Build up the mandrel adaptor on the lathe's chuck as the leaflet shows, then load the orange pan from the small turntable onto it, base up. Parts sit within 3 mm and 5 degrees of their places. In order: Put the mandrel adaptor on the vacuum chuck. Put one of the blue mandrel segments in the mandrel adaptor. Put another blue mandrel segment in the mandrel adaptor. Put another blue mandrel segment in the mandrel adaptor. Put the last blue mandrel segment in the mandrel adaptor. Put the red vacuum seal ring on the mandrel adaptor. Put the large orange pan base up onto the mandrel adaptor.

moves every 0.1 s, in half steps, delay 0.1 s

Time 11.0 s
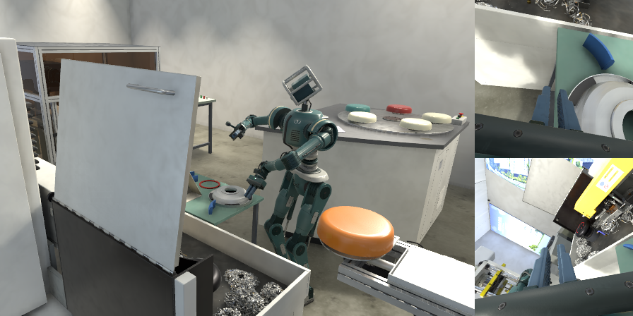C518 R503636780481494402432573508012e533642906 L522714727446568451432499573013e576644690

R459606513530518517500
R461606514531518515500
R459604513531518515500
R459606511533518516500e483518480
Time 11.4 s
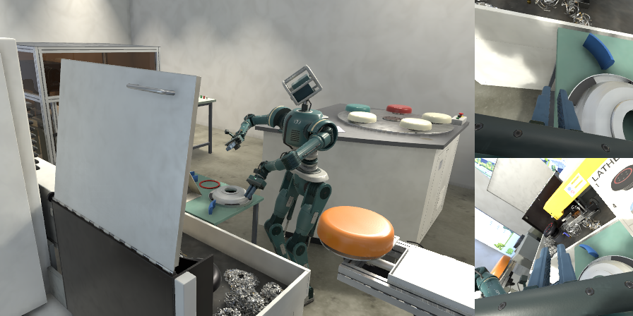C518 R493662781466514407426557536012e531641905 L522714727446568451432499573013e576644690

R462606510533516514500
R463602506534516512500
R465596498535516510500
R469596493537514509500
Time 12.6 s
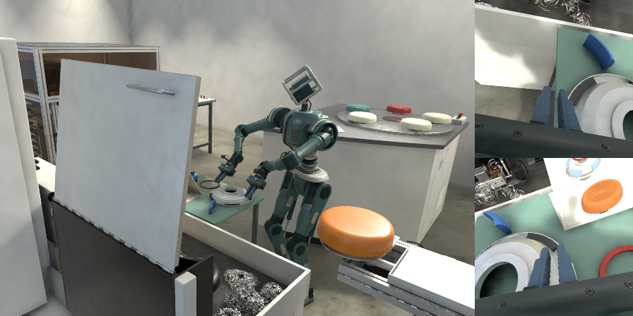C518 R477712776441557443431502573012e514655878 L522714726446568451432499573013e576644690

R500500500500502500500
R500500500
hold
R502500507 L498502506498502499500
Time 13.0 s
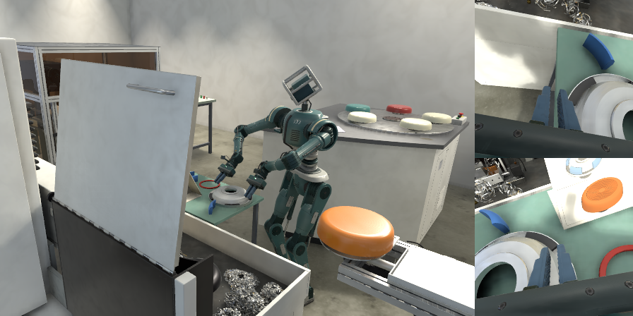C518 R477714775441559445432500573012e514656877 L522714727446568451432499573013e576644690

R506506529500504500500 L495506526498506499500
R509516546499508502500 L492518541498510499500
R510536551499510502500 L490538543498510499500
R507550542500508500500 L491552533498508499500
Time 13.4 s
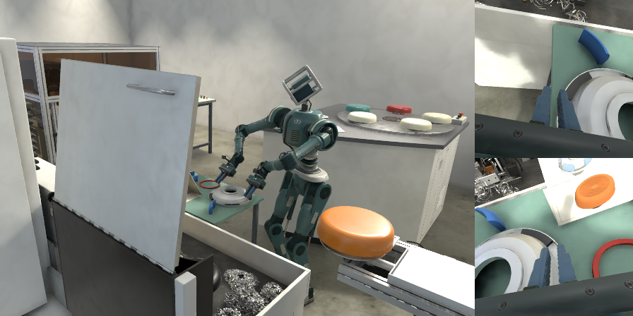C518 R477714779440559446434500575012e516656881 L521715730445568451434500575013e573646693

R500556521 L491554516
R495550503 L495548503
R497540497 L495538494
R499528496500500500487 L496526499500500500487
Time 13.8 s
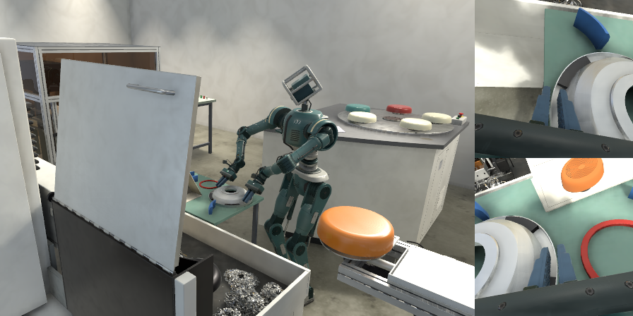C518 R478725786437558449437500578012e519660882 L519726735443568453437501578013e572652698

R502512492 L494512507
R507504490 L493504510
R509502490
hold
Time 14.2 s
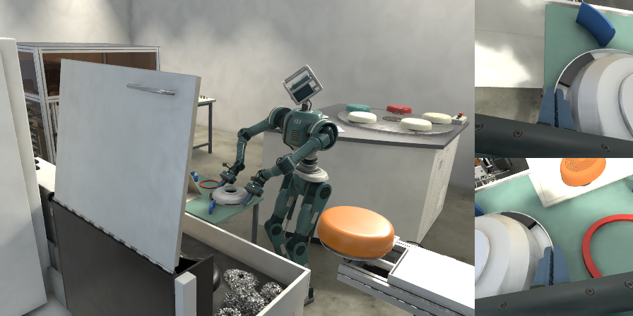C518 R478729785436558449437499578002e520662880 L519729735444567452436502577002e572654700

hold
R509480490 L493482510
R509456490 L493456510
R506422487 L493424510
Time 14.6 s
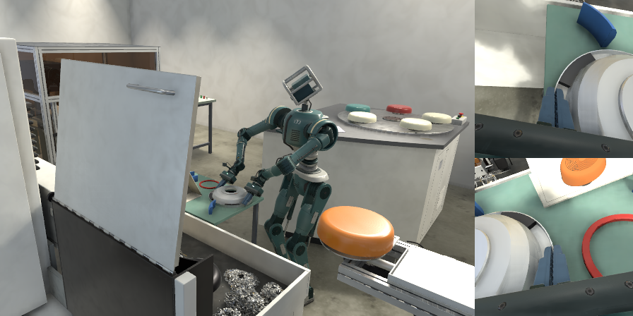C518 R478729786437559449437500578002e520662881 L519728735445568451436502576002e572654700

R506404485 L495406509503506503500
R509398476497502503500 L493398496503508503500e501434467
R514404460497506503500 L490404478503510505500
R525426436498512501500 L489426445503516505500
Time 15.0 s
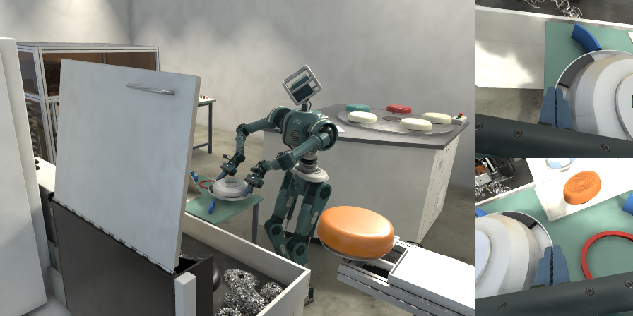C518 R478712785437560450438499578001e517654883 L518713733445568452437503577000e571644695

R533446414498516501500 L488446418503522503500
R538462405498518501500 L488462405503522503500
R537470409497516503500 L488468413503522505500
R532476426497514503500 L490472435503520505500
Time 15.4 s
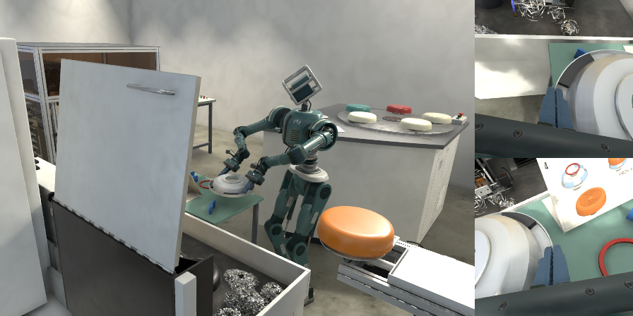C518 R482702772432560458447498585002e512658869 L517703716441569459445503584000e584632680

R524478445498510501500 L493476460503516505500
R516484465 L494482486
R510488480
hold
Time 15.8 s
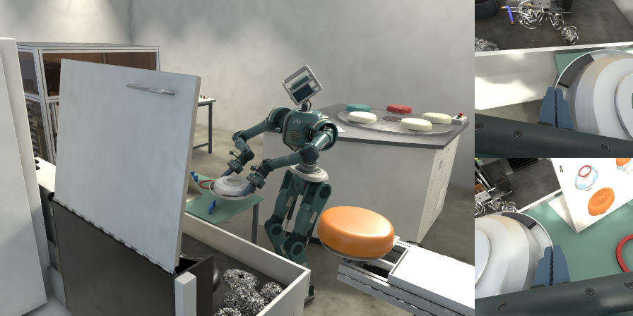C518 R486700762428560464454498589002e511663856 L516701704437569464452502588000e595628673

hold
hold
B500503503
B501509509
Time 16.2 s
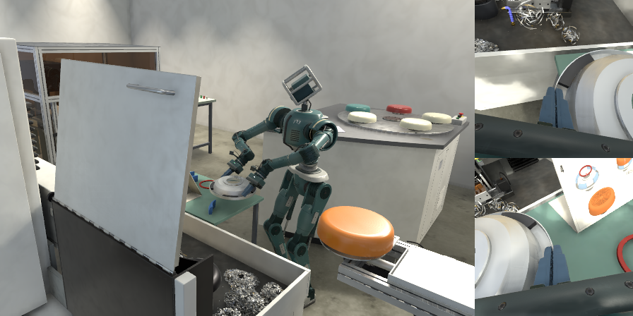C518 R486700762428560464454498589002e511663856 L516701703437569464452503588000e595628673

B502517515
B502523521
B503528526
B503531530
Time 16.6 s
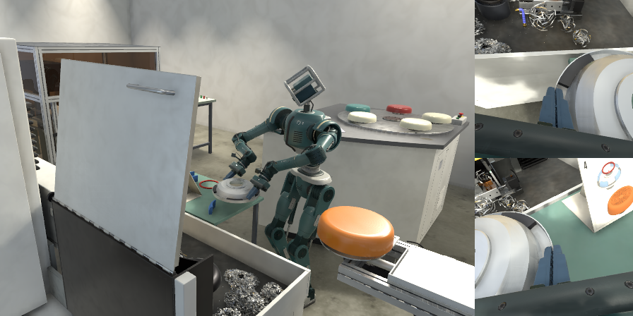C518 R490700751430560461450498587002e511663846 L522701694439569461449503586000e602628667

B504534531
L494486515 B504535532
B504536533
B503534532
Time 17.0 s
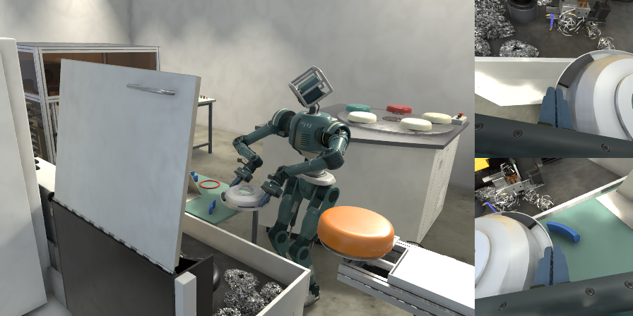C518 R500700727434560455443498582002e512663823 L537701673442569456441503581000e619628653

B503531530
B503527526
B503523521
B502517515
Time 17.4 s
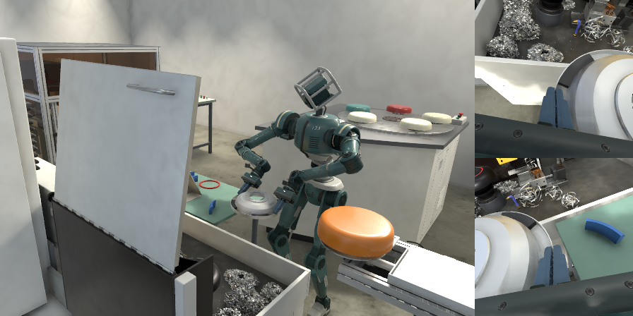C518 R512700704438560449436498577002e516663802 L554701654446569451434503575000e637628642

B501510509
B501504504
B506502501
B516504500
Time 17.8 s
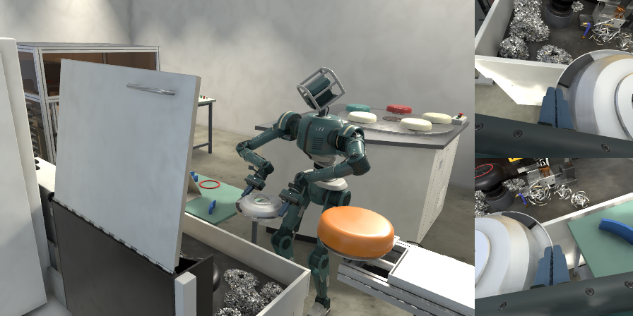C518 R517700696440560447433498574002e518663794 L560701647448569449432503573000e644628638

B527508501
B536512501
B545515502
B552518502
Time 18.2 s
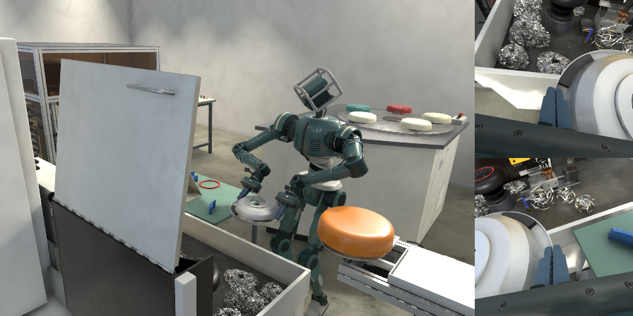C518 R510700686440560447433498574002e512663785 L554701637448569449432503573000e639628629

B558520503
B563521502
B565521502
B565521502
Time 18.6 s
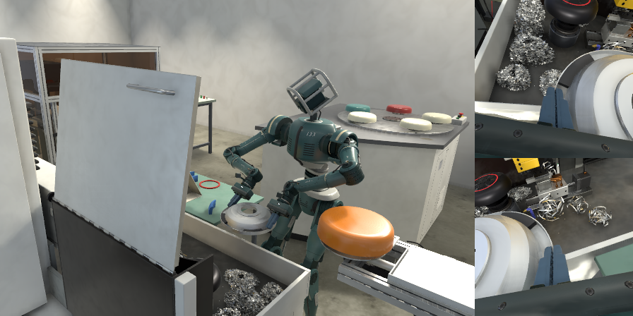C518 R498700662440560447433498574002e499663762 L542701613448569449431503573000e627628607

B566522503
B564521503
B559520503
B554518502
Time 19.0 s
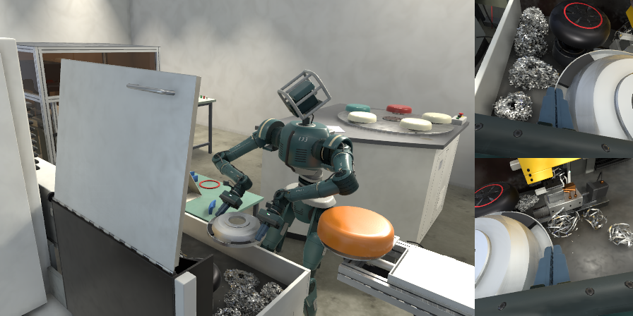C518 R484700636441560446432498573002e484663736 L528701588449569449431503572000e613628582

B548516502
B540513501
B531510501
B521507501
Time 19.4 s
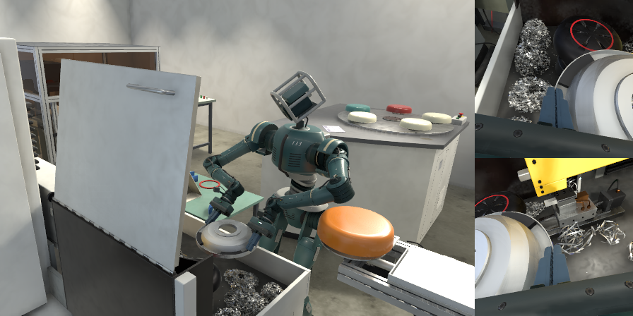C518 R474700618441560446432498573002e474663717 L519701570449569448431503572000e603628563

B511503501
hold
hold
hold
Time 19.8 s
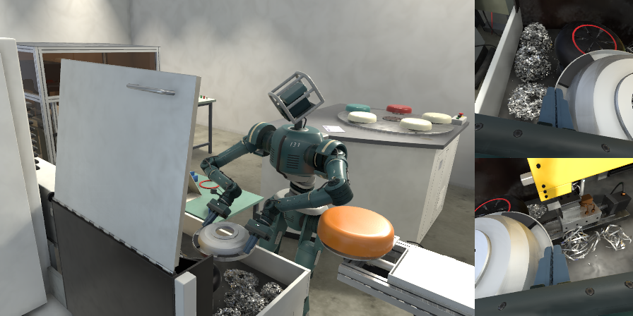C518 R472700614441560446432498573002e470663711 L517701566449569448430503572000e600628558

hold
hold
hold
R507488490 L488486511
R494488471 L475486493
